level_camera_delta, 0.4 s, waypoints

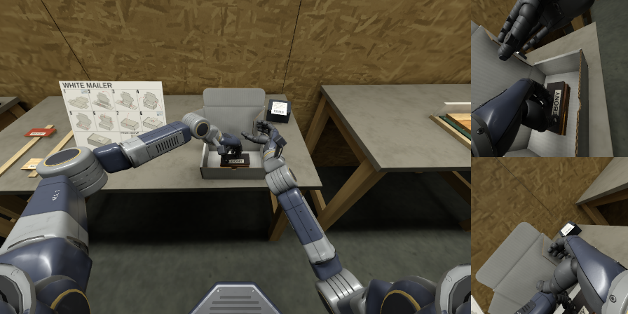R 62 403 502, -69 9 71, 72 0 70, 66, tips 15 6 125, 21 88 125, 4 87 125, -13 88 122, -27 90 109. L -16 537 480, 1 100 0, -82 1 -57, 28, tips 15 -26 124, 21 -70 125, 4 -70 125, -13 -70 122, -27 -72 110. Base. Head 0 48. Camera 591, 0 74 67, 100 0 0

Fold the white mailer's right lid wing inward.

R566501499500499500499t500500500i501498500m500501501r500500500l499500500 L498517499500500501505t500504500i500500500m500500500r500500500l500500500 B500500500
